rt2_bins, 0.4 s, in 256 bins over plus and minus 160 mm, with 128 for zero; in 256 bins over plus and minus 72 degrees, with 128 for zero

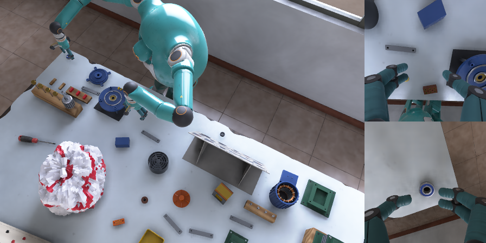R 523 -395 27, -1 -1 -100, 25 -97 0, 47, tips 0 -33 129, 12 31 130, -12 31 130. L 319 264 151, 0 -1 -100, 56 -83 1, 69, tips 0 44 144, 12 -42 144, -12 -43 145. Base. Camera 489 1031 1529, -24 -39 -89, -89 46 4

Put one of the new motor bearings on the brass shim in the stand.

0 130 127 124 128 128 128 159 128 128 128 128 128 128 128 128 128 128 128 128 128 128 128 118 128 128 128 128 128 128 128 128 128 128 128 128
